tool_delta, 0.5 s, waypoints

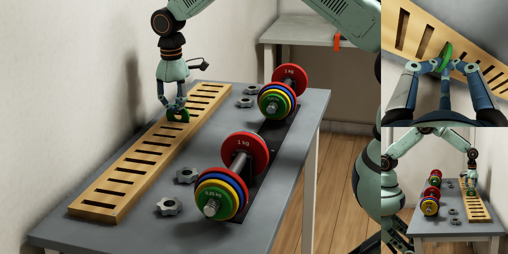R -76 565 1355, 1 100 0, -37 0 -93, 3, tips 0 -15 146, 6 5 143, -4 5 144. Base. Camera 635, -3 42 91, 100 6 0

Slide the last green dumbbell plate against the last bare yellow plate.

R509485460500500500523t501528482i474483476m526479474 B500500500
